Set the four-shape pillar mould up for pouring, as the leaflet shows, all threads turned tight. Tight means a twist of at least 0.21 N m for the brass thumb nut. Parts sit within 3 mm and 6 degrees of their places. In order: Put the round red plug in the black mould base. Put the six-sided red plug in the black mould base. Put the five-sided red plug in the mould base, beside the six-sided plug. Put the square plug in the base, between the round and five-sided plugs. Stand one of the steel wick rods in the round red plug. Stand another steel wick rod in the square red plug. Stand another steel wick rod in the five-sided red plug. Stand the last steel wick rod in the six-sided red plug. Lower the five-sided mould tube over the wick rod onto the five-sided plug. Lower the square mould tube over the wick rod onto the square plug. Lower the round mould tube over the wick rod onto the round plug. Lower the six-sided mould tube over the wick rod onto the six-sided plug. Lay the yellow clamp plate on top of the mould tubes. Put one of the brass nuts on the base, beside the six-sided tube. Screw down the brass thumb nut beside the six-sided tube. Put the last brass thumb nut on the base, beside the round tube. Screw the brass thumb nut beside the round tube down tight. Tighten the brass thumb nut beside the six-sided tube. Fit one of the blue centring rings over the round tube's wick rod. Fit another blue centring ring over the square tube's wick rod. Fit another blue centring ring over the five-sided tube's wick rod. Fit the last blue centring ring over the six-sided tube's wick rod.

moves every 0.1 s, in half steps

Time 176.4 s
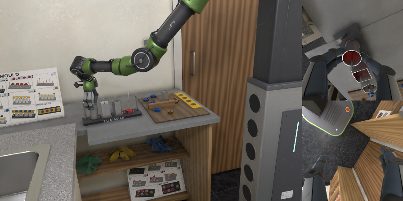C519 R636618526480595523427469561126t500425646i512574647m488574647e696545465 L413606553501600498523502597036t500527645i512474646m488473646e489541507

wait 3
Lt500495499i500505499m500505499
Lt500499500i500501500m500500501
Lt500502500i500498500m500498500
Lt500503500i500497500m500497500
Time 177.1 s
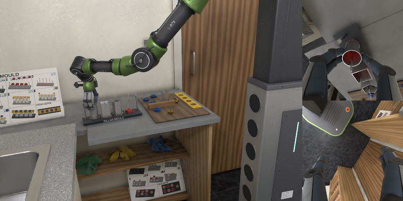C519 R636618526480595523427469561126t500425646i512574647m488574647e696545465 L413607553501600498523502597040t500528645i512472647m488471647e489540507

Lt500504500i500496500m500496500
Lt500508500i500492500m500492500
Lt500508500i500492500
hold
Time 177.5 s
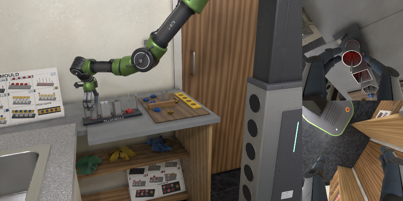C519 R636618526480595523427469561126t500425646i512574647m488574647e696545465 L413607553501600498523502597055t500536645i512465647m488465647e489541507

Lm500497500
Lt500502500
L502488500i500499500
L502470500
L502450500
